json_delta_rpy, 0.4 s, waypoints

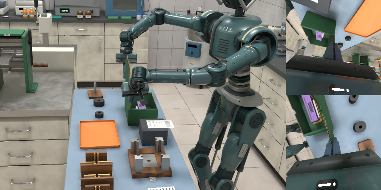R 531 -206 1007, 10 32 -94, 96 -28 0, 2. L 594 110 1012, -6 -65 -76, 100 -10 0, 2. Base. Camera 1056 1581 1656, -31 -88 -37, -95 31 4

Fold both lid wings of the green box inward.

{"right": {"position": {"x": -17.6, "y": 9.1, "z": 0.0}, "rotation": {"roll": 0.0, "pitch": -0.2, "yaw": -17.4}, "grip": 0.00}, "left": {"position": {"x": -20.2, "y": -1.3, "z": -2.0}, "rotation": {"roll": 0.4, "pitch": 0.4, "yaw": 17.5}, "grip": 0.00}, "base": {"forward": 0.1, "left": 0.3, "turn_left": 0.0}}
